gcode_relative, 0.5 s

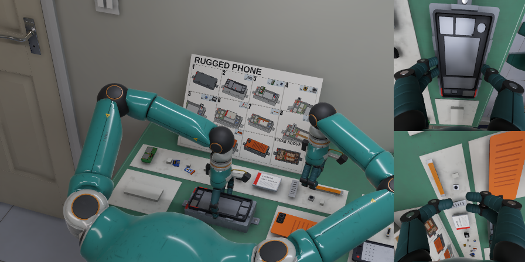R 533 -238 88, 0 0 -100, -98 19 0, 21, tips 0 -20 130, 12 18 131, -12 18 131. L 411 1 43, 1 0 -100, -100 0 -1, 77, tips 0 49 145, 12 -45 146, -12 -45 146. Base. Camera -754 -376 1331, 72 27 -64, 34 -94 -2

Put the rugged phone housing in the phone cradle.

T1 G91 G1 X0.0 Y0.0 Z0.0 A0.0 B0.0 C0.0 S21.1
T2 G91 G1 X0.1 Y0.0 Z-0.4 A0.0 B0.0 C0.0 S87.7
T2 M100 (thumb) 0.0 22.4 0.8
T2 M100 (index) 0.0 -17.8 1.0
T2 M100 (middle) 0.0 -18.8 1.0
